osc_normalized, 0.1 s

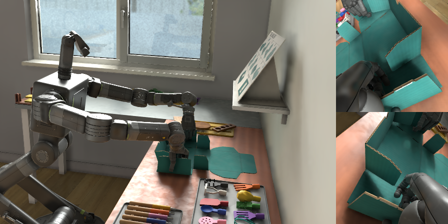R 615 -191 18, -2 -11 -99, 15 98 -11, 26, tips 19 18 107, 16 75 107, 6 43 75, -10 40 66, -22 39 60. L 631 163 15, -1 11 -99, -8 99 11, 26, tips 17 -18 106, 16 -75 108, 6 -44 74, -10 -40 66, -21 -39 60. Base. Camera 729 -1595 731, -10 95 -30, 99 12 4

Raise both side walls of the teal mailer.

[-0.010, 0.019, 0.032, -0.051, 0.001, -0.008, 0.50, 0.000, 0.000, 0.000, 0.000, 0.000, 0.000, 0.000, 0.000, 0.000, 0.000, 0.000, 0.000, 0.000, 0.000, 0.000, -0.012, -0.014, 0.032, 0.042, -0.006, -0.006, 0.49, 0.010, 0.004, 0.005, 0.000, 0.000, 0.000, 0.000, 0.000, 0.000, 0.000, 0.000, 0.000, 0.000, 0.000, 0.000, 0.000, 0.000, 0.000]
